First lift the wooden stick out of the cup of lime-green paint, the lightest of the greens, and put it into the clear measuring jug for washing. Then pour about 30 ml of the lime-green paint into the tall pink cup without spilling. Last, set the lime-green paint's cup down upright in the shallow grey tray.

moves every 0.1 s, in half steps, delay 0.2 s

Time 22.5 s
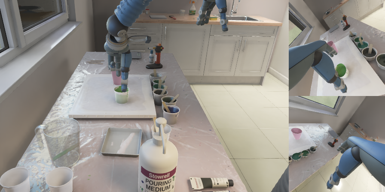C527 R590550565500600500452500588154t526483696i537667699m507668700r478668694e710437539 L478609508500600500515500401154t527517696i541334699m511332700r482436606e546464442

hold
hold
hold
hold
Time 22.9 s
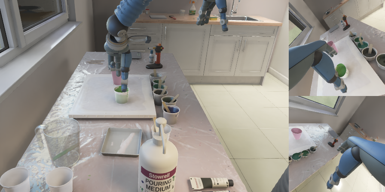C527 R590550565500600500452500588154t526483696i537667699m507668700r478668694e710437539 L478609508500600500515500401154t527517696i541334699m511332700r482436606e546464442

hold
hold
hold
hold
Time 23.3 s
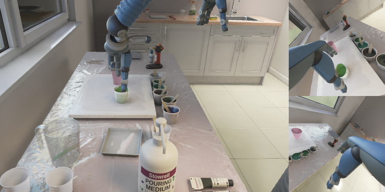C527 R590550565500600500452500588154t526483696i537667699m507668700r478668694e710437539 L478609508500600500515500401154t527517696i541334699m511332700r482436606e546464442

hold
hold
hold
hold
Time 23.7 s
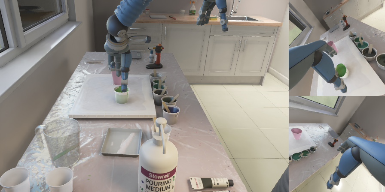C527 R590550565500600500452500588154t526483696i537667699m507668700r478668694e710437539 L478609508500600500515500401154t527517696i541334699m511332700r482436606e546464442

hold
hold
L503502497t500485502i500509501m500508500
L502512496500498500500t500482502i500512501m500512500
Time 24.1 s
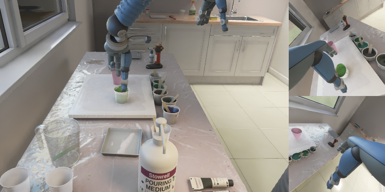C527 R590550565500600500452500588154t526483696i537667699m507668700r478668694e710437539 L478609508500600500515500401154t527517696i541334699m511332700r482436606e546464442

L502528496t500484501i500512500m500512500
L500542494t500490500i500509499m500512500
L499552496t500489500i500510500m500512500
L500556494500498500500t500487500i500512500m500512500
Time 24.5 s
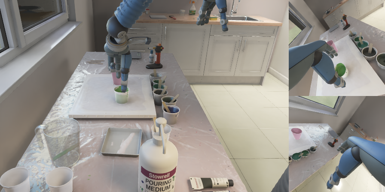C527 R590550565500600500452500588154t526483696i537667699m507668700r478668694e710437539 L477611508500600500516500401127t527499698i541347700m511344700r482436606e545467442

L500552494t500495500i500512500m500512500
L500542494t500497500i500509500m500511500
L502530496t500498500m500505500
L502520496m500503500
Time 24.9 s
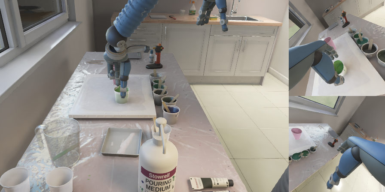C527 R590550565500600500452500588154t526483696i537667699m507668700r478668694e710437539 L477621508501600499517499401101t527488698i541362700m511360700r482436606e544475442

Lt500502500
L503502497t500499500i500502500m500503500r500500499
Li500501500m500501500r500500501
Lt500497500m500501500r500500499
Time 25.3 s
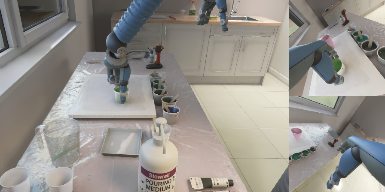C527 R590550565500600500452500588154t526483696i537667699m507668700r478668694e710437539 L477625507501600500517500401097t527487698i541365700m511364700r482436606e543478442

Lt500499500m500499500r500500501
hold
Lt500497500i501504500m500504500
Lt500496500m500505500
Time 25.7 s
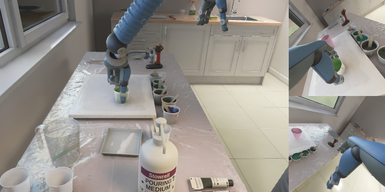C527 R590550565500600500452500588154t526483696i537667699m507668700r478668694e710437539 L477625507500600500517500401094t527486698i541366700m511365700r482436606e543478442

Li500505500m500505500
Lt499496500i500505500m500505500
Lt499496500i500505500m500505500
Li500505500m500505500
